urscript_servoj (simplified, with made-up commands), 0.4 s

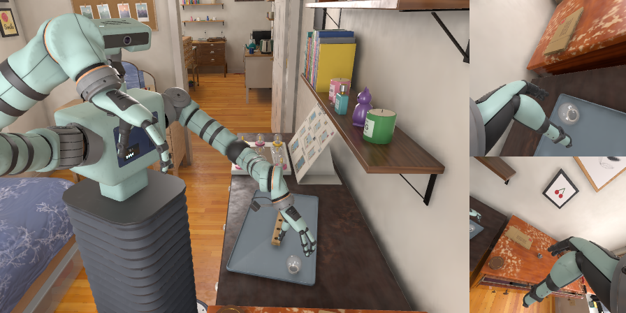R joints 98 89 -48 100 132 -116 75, 453 -333 493, 0 0 -100, 100 0 0, 81, tips 13 -10 103, 18 89 104, 3 90 105. L joints 59 16 -40 70 52 -86 60, 610 27 92, -1 1 -100, -97 22 2, 80, tips 13 7 104, 18 -85 106, 3 -86 105. Torso joints 299. Base. Camera 810 -661 713, -44 79 -43, 88 48 -2
right: servoj([1.7054, 1.5536, -0.8451, 1.7487, 2.3019, -2.0256, 1.3165])
right: rq_move(0)
right: set_thumb([0.013, -0.010, 0.103])
right: set_index([0.018, 0.089, 0.104])
right: set_middle([0.003, 0.090, 0.105])
left: servoj([1.0353, 0.2842, -0.6954, 1.2290, 0.9048, -1.4927, 1.0483])
left: rq_move(1)
left: set_thumb([0.013, 0.007, 0.104])
left: set_index([0.018, -0.085, 0.106])
left: set_middle([0.003, -0.086, 0.105])
set_torso([0.299])
set_base([0.000, 0.000, 0.0000])

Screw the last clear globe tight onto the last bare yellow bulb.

left: servoj([1.0620, 0.2542, -0.7036, 1.1670, 0.8813, -1.4504, 1.0287])
left: set_thumb([0.013, 0.007, 0.105])
left: set_middle([0.004, -0.086, 0.106])
set_base([0.000, 0.000, -0.0002])
